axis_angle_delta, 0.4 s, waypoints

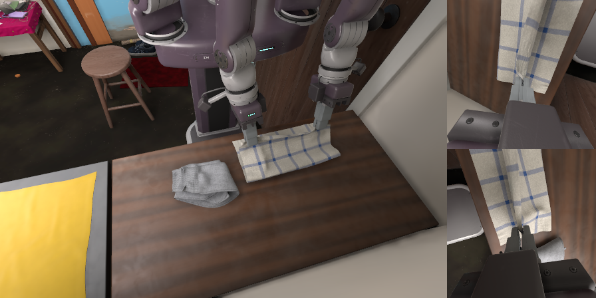R 354 -27 186, 32 17 -93, 95 -1 32, 8. L 353 174 188, 37 -2 -93, -93 -3 -37, 2. Base. Camera 626 -180 643, -49 14 -86, 25 97 2

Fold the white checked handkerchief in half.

right position: -3.0 -0.1 -3.7; rotation: 0.64 -0.77 0.05 5.9; gripper: 0.7
left position: -3.1 -0.1 -3.7; rotation: -0.13 -0.99 0.00 6.0; gripper: 0.0
